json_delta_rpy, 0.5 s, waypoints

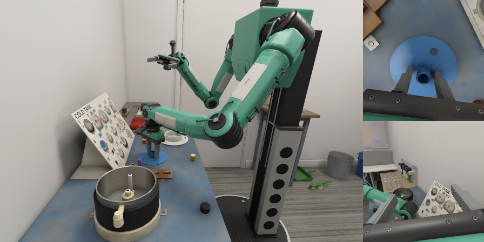R 535 -57 432, 44 89 -8, 88 -42 21, 110. L 553 118 21, 1 1 -100, 72 -69 0, 44. Base. Camera 466 941 471, -5 -95 -32, -100 4 4

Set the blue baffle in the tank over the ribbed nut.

{"right": {"position": {"x": 0.1, "y": -0.5, "z": -0.2}}, "left": {"position": {"x": 0.1, "y": 0.3, "z": 0.0}, "grip": 0.18}}
